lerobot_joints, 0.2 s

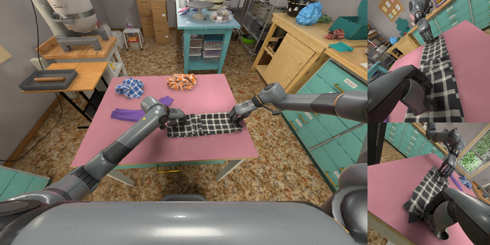R joints 75 70 -117 71 -16 57 59, 541 -304 133, 1 2 -100, -6 100 2, 0, tips 16 43 121, 25 58 124, 6 59 124, -13 53 121. L joints 19 29 -37 111 43 -68 -10, 510 29 134, 0 -3 -100, -50 86 -3, 30, tips 17 -24 124, 26 -70 125, 6 -70 125, -15 -70 121. Torso joints 639. Base. Head 0 54. Camera 121 0 700, 58 0 -81, 0 -100 0
{"right_j1.pos": 74.5, "right_j2.pos": 70.2, "right_j3.pos": -116.7, "right_j4.pos": 70.6, "right_j5.pos": -15.7, "right_j6.pos": 57.1, "right_j7.pos": 59.2, "right_grip.pos": 0, "right_thumb_x.pos": 16.2, "right_thumb_y.pos": 43.4, "right_thumb_z.pos": 121.2, "right_index_x.pos": 24.5, "right_index_y.pos": 58.1, "right_index_z.pos": 124.4, "right_middle_x.pos": 5.6, "right_middle_y.pos": 58.6, "right_middle_z.pos": 123.9, "right_ring_x.pos": -13.1, "right_ring_y.pos": 53.4, "right_ring_z.pos": 121.0, "left_j1.pos": 19.3, "left_j2.pos": 28.5, "left_j3.pos": -36.5, "left_j4.pos": 111.5, "left_j5.pos": 43.4, "left_j6.pos": -68.4, "left_j7.pos": -10.4, "left_grip.pos": 31, "left_thumb_x.pos": 16.9, "left_thumb_y.pos": -24.0, "left_thumb_z.pos": 123.9, "left_index_x.pos": 25.6, "left_index_y.pos": -70.0, "left_index_z.pos": 125.0, "left_middle_x.pos": 5.6, "left_middle_y.pos": -70.1, "left_middle_z.pos": 124.8, "left_ring_x.pos": -14.7, "left_ring_y.pos": -70.4, "left_ring_z.pos": 120.8, "t1.pos": 639.2, "forward.pos": 0.0, "left.pos": 0.0, "turn_left.pos": 0.0, "pan.pos": 0.0, "tilt.pos": 54.4}

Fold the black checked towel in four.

{"right_j1.pos": 74.2, "right_j2.pos": 69.7, "right_j3.pos": -116.8, "right_j4.pos": 70.1, "right_j5.pos": -15.7, "right_j6.pos": 57.1, "right_j7.pos": 59.2, "right_grip.pos": 0, "right_thumb_x.pos": 21.3, "right_thumb_y.pos": 69.4, "right_thumb_z.pos": 107.9, "right_index_x.pos": 22.5, "right_index_y.pos": 39.1, "right_index_z.pos": 116.2, "right_middle_x.pos": 5.6, "right_middle_y.pos": 48.5, "right_middle_z.pos": 119.9, "right_ring_x.pos": -13.3, "right_ring_y.pos": 53.8, "right_ring_z.pos": 121.0, "left_j1.pos": 19.3, "left_j2.pos": 28.5, "left_j3.pos": -36.5, "left_j4.pos": 111.1, "left_j5.pos": 43.5, "left_j6.pos": -68.3, "left_j7.pos": -10.6, "left_grip.pos": 34, "left_thumb_x.pos": 16.9, "left_thumb_y.pos": -21.4, "left_thumb_z.pos": 124.1, "left_index_x.pos": 25.5, "left_index_y.pos": -70.1, "left_index_z.pos": 125.1, "left_middle_x.pos": 5.6, "left_middle_y.pos": -70.2, "left_middle_z.pos": 124.9, "left_ring_x.pos": -14.9, "left_ring_y.pos": -70.3, "left_ring_z.pos": 120.8, "t1.pos": 638.8, "forward.pos": 0.0, "left.pos": 0.0, "turn_left.pos": 0.0, "pan.pos": 0.0, "tilt.pos": 54.4}
